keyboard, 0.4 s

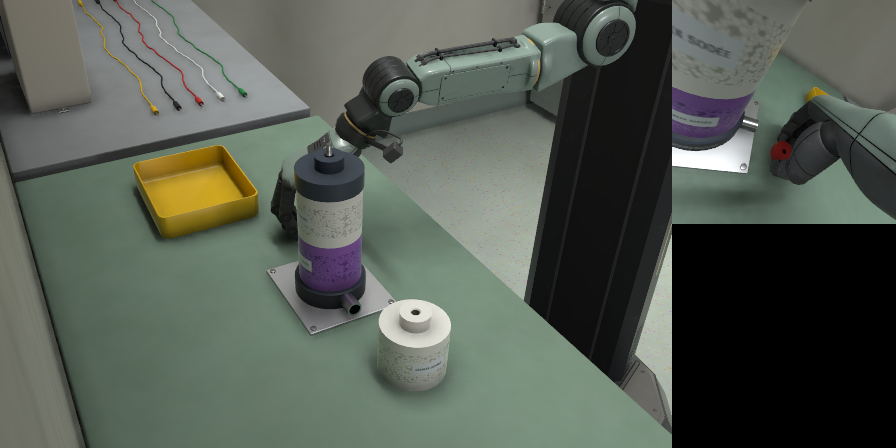R -41 674 984, 0 100 0, -99 0 -11, 31, tips 19 29 149, 27 79 150, 5 79 151, -16 74 146. Camera 1516, 0 56 83, 100 0 0

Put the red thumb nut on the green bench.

> d1 r9 z9 thumb 0 -6 0 index 0 6 0 middle 0 7 0 ring 0 6 0
